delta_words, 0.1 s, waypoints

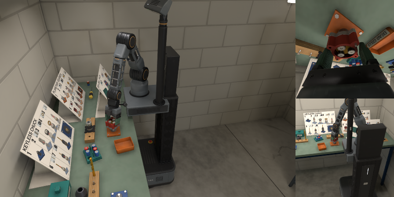R -225 823 1017, -11 98 -18, 84 0 -54, 74. Base. Camera 915, 1 54 84, 100 -1 0

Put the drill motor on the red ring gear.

R up 20 tipaway 0 B500500500
